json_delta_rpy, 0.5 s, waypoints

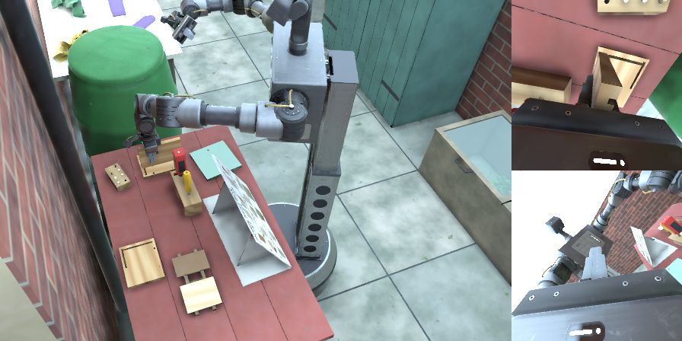R 463 -314 425, -40 88 26, 57 46 -68, 0. L 589 78 105, -1 0 -100, 42 -91 0, 15. Base. Camera 169 1395 1576, 0 -66 -75, -100 -4 4

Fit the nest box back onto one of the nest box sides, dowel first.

{"right": {"position": {"x": -0.1, "y": -0.2, "z": 0.0}}, "left": {"position": {"x": 0.5, "y": -0.5, "z": -14.6}, "rotation": {"roll": 0.0, "pitch": 0.1, "yaw": -0.1}, "grip": 0.00}}
